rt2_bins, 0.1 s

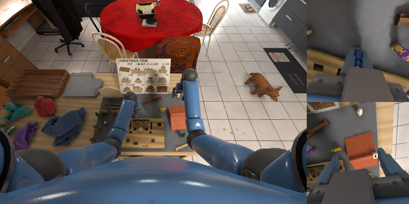R 553 -186 210, 10 0 -99, 0 -100 0, 94. L 503 141 46, 1 1 -100, 18 -98 0, 18. Base. Head 0 60. Camera 97 0 910, 50 0 -87, 0 -100 0

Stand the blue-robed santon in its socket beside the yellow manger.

0 128 128 128 128 128 128 0 128 128 135 128 128 128 255 128 128 128 128 128
